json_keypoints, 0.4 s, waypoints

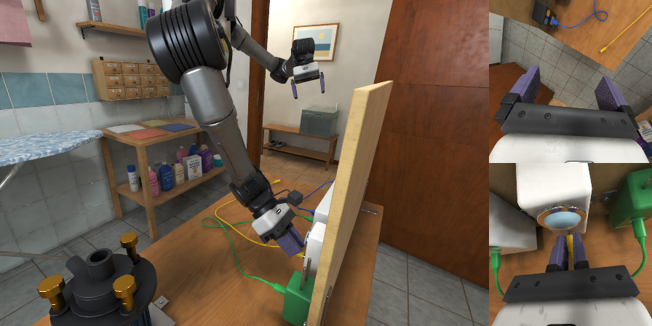R 330 -534 90, 66 -38 -65, -49 -87 0, 12. L 421 -2 394, 19 -33 -92, -94 20 -27, 94. Base. Camera 232 -956 462, -6 93 -37, 100 7 3
{"right": {"points": [249.9, -489.1, 168.0, 337.5, -520.3, 90.4, 321.7, -548.1, 90.4]}, "left": {"points": [398.3, 38.2, 504.4, 367.7, 9.6, 378.3, 475.1, -13.4, 409.0]}, "base": [0.0, 0.0, 0.000]}

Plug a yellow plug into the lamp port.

{"right": {"points": [259.8, -494.6, 169.2, 345.1, -531.0, 92.4, 335.0, -548.7, 92.3]}, "left": {"points": [398.7, 38.1, 504.6, 368.1, 9.5, 378.5, 475.4, -13.5, 409.2]}}
